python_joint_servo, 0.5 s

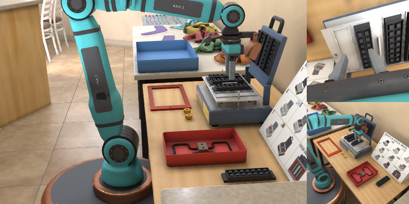R joints -18 -15 117 0 78 -6, 472 137 177, 0 0 -100, -42 91 0, 49. Camera 764 -1366 639, -35 87 -35, 93 36 -3
arm.servo_j([-0.321, -0.270, 2.038, 0.000, 1.370, -0.108])
arm.gripper.move(0.049)

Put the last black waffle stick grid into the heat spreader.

arm.servo_j([-0.012, -0.236, 2.005, -0.002, 1.372, -0.416])
